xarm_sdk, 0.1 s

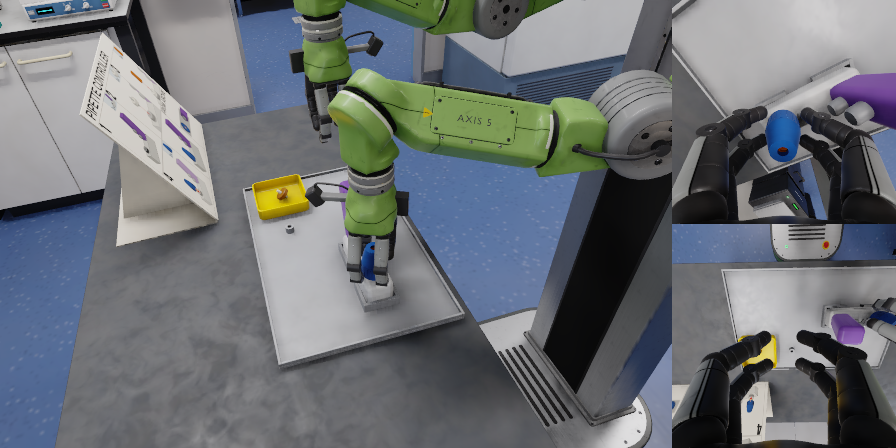R 465 -152 190, 0 0 -100, 0 100 0, 27, tips 18 -21 147, 18 22 147, -18 21 147, -18 -21 146. L 465 58 66, -1 0 -100, -48 -88 0, 36, tips 18 26 146, 18 -26 147, -18 -26 146, -18 26 147. Base. Camera 622 532 570, -16 -75 -65, -96 27 -7
right.set_servo_cartesian([464.7, -152.5, 190.1, -180.0, 0.1, 180.0])
right.set_gripper_position(184)
right.move_thumb(18.4, -21.2, 147.0)
right.move_index(18.4, 22.1, 146.8)
right.move_middle(-18.4, 21.0, 146.8)
right.move_ring(-18.4, -21.2, 146.4)
left.set_servo_cartesian([465.2, 58.1, 66.1, 179.7, 0.2, -28.9])
left.set_gripper_position(243)
left.move_thumb(18.3, 25.7, 146.4)
left.move_index(18.4, -26.4, 146.7)
left.move_middle(-18.4, -26.4, 146.5)
left.move_ring(-18.4, 26.3, 146.6)
base.move(0.0, 0.0, 0.0)

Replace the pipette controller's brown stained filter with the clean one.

right.set_servo_cartesian([464.8, -152.5, 190.0, -179.9, 0.1, 180.0])
right.move_thumb(18.4, -21.3, 147.0)
right.move_index(18.4, 21.9, 146.8)
right.move_middle(-18.4, 20.5, 146.1)
right.move_ring(-18.4, -21.5, 146.5)
left.set_servo_cartesian([465.3, 58.4, 66.6, 179.9, 0.1, -2.1])
left.set_gripper_position(245)
left.move_index(18.4, -26.8, 146.3)
left.move_middle(-18.4, -26.9, 146.6)
left.move_ring(-18.4, 26.8, 146.1)
base.move(-0.2, 0.0, 0.0)
